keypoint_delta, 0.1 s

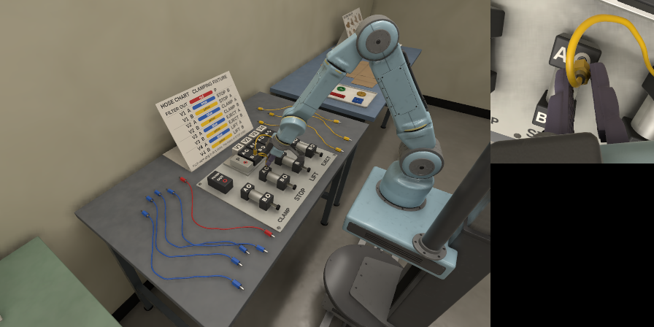R 83 654 785, -39 92 3, 10 1 100, 14. Base. Camera 747, -1 64 76, 100 1 0

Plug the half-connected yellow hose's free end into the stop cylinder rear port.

R500507500501500514499500486 B500500500
